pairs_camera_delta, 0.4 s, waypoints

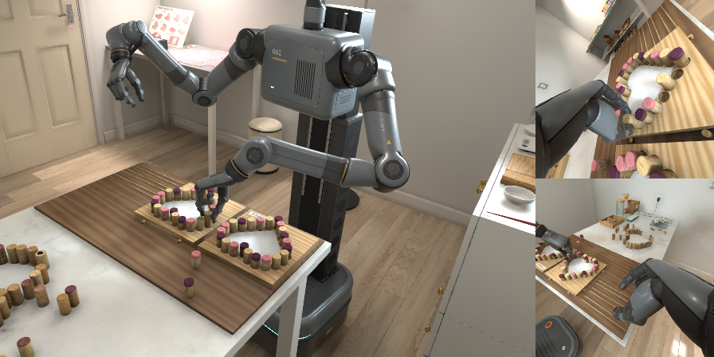R -428 -253 1315, 44 84 33, -39 51 -77, 21, tips 17 21 124, 26 73 125, 6 44 75, -13 40 67. L -161 93 1093, -18 95 25, 97 21 -11, 7, tips 16 -30 124, 25 -62 125, 6 -45 63, -14 -42 57. Base. Camera 675, 6 -88 -47

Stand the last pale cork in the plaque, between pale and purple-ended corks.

R: position x=+0 y=+0 z=+0 grip=+1 thumb thumb_x=+0 thumb_y=+0 thumb_z=+0 index index_x=+0 index_y=+0 index_z=+0 middle middle_x=+0 middle_y=+0 middle_z=+0 ring ring_x=+0 ring_y=+0 ring_z=-1 | L: position x=+0 y=+8 z=+4 rotation rx=+0.0 ry=+0.1 rz=-0.1 grip=-7 thumb thumb_x=+4 thumb_y=-17 thumb_z=-6 index index_x=-1 index_y=+17 index_z=-7 middle middle_x=+0 middle_y=+0 middle_z=+1 ring ring_x=+0 ring_y=+0 ring_z=+1 | base forward=+0 left=+0 turn_left=+0.0
